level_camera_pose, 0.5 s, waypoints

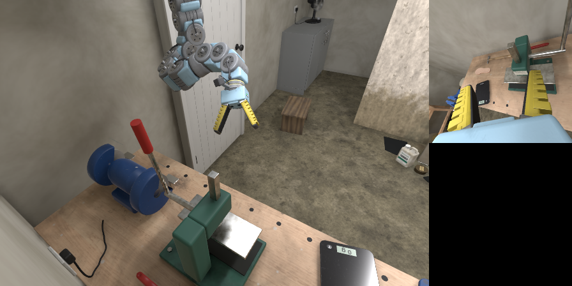R 34 451 596, -4 54 -84, -93 28 23, 92. Base. Camera 867, -4 64 77, 100 7 0
R509613399496554416407528523092 B500500500

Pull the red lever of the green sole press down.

R469599398459544420413507548092
